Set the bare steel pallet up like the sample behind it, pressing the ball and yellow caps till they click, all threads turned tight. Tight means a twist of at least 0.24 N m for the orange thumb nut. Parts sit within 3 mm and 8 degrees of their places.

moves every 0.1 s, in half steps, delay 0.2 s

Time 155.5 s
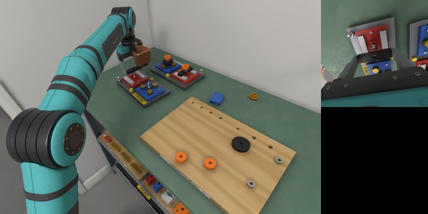C543 R457620447500600500578500563088

R499496498
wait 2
R501498497
R501502497
R501506497
R501510497
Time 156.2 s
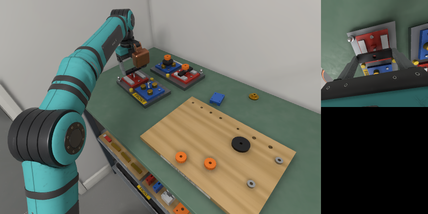C543 R457621448500600500578500563088

hold
R499502496
hold
hold
hold
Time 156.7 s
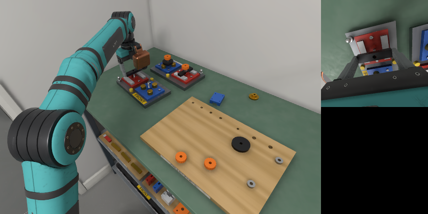C543 R457623448500600500578500563088

R501510497
R501522497
R499528498
R499520498
R499510498
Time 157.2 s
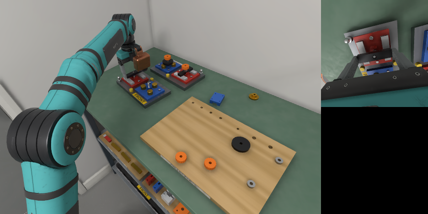C543 R457626448500600500578500563088

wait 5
R499494496
hold
hold
R501498497
R501500497
R501500497
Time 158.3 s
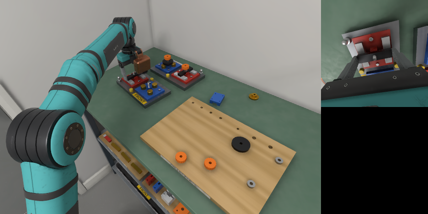C543 R457628448500600500578500563088

R501500497500500500510
R499498498500500500507
hold
hold
hold
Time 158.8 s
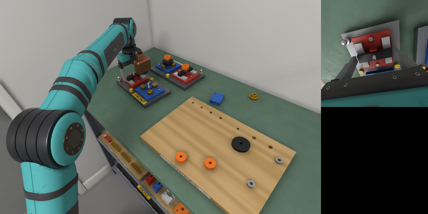C543 R457629448500600500578500563095

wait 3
R503480493
R508462487500498500500
R530450465500492500500
R553448440500482500475
R575456418500472500500
